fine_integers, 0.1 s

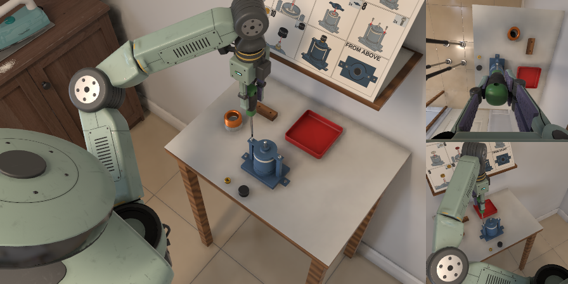R 662 49 289, 0 3 -100, 100 5 0, 31. Base. Camera 140 -396 1064, 38 45 -81, 66 -74 -10
66176,4893,28908,-21465,-22677,-281,3063,0,0,0

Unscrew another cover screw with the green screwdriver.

67062,3384,29600,-24697,-18866,-821,101,3,24,-1
